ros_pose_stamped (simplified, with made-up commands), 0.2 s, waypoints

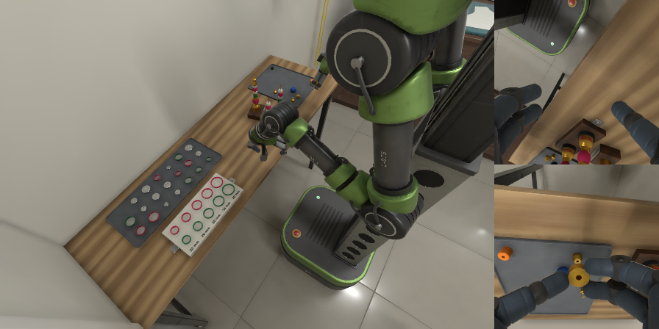R 345 -270 925, 32 7 -95, -18 98 1, 12, tips 0 -15 130, 12 15 131, -12 12 129. L 317 148 932, -1 -32 -95, 89 43 -16, 71, tips 0 45 145, 12 -43 146, -12 -43 147. Base. Camera 29 603 1629, 38 -42 -82, -82 -57 -8
right_pose: {position: {x: 0.3449, y: -0.2696, z: 0.9247}, orientation: {x: -0.088, y: 0.982, z: 0.021, w: 0.164}}
right_gripper: {position: 0.0116}
right_thumb: {thumb_x: 0.0000, thumb_y: -0.0149, thumb_z: 0.1296}
right_index: {index_x: 0.0115, index_y: 0.0153, index_z: 0.1310}
right_middle: {middle_x: -0.0115, middle_y: 0.0123, middle_z: 0.1293}
left_pose: {position: {x: 0.3174, y: 0.1477, z: 0.9319}, orientation: {x: 0.513, y: 0.843, z: -0.141, w: 0.079}}
left_gripper: {position: 0.0713}
left_thumb: {thumb_x: 0.0000, thumb_y: 0.0450, thumb_z: 0.1453}
left_index: {index_x: 0.0115, index_y: -0.0435, index_z: 0.1464}
left_middle: {middle_x: -0.0115, middle_y: -0.0433, middle_z: 0.1469}
base: {forward: 0.0000, left: 0.0000, turn_left: 0.000}

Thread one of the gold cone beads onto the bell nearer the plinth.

right_pose: {position: {x: 0.4400, y: -0.3005, z: 0.9147}, orientation: {x: -0.112, y: 0.953, z: 0.036, w: 0.280}}
right_gripper: {position: 0.0087}
right_thumb: {thumb_x: 0.0000, thumb_y: -0.0129, thumb_z: 0.1289}
right_index: {index_x: 0.0115, index_y: 0.0121, index_z: 0.1294}
right_middle: {middle_x: -0.0115, middle_y: 0.0121, middle_z: 0.1297}
left_pose: {position: {x: 0.3685, y: 0.1445, z: 0.9379}, orientation: {x: 0.554, y: 0.821, z: -0.083, w: 0.113}}
left_gripper: {position: 0.0717}
left_thumb: {thumb_x: 0.0000, thumb_y: 0.0446, thumb_z: 0.1452}
left_index: {index_x: 0.0115, index_y: -0.0432, index_z: 0.1464}
left_middle: {middle_x: -0.0115, middle_y: -0.0432, middle_z: 0.1468}
base: {forward: 0.0000, left: -0.0007, turn_left: 0.000}
